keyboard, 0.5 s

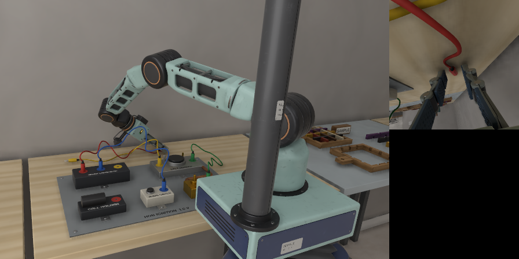R -110 501 1274, 60 64 48, -62 0 78, 32. Base. Camera 524, 2 31 95, 100 -6 0

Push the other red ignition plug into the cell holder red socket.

> x32
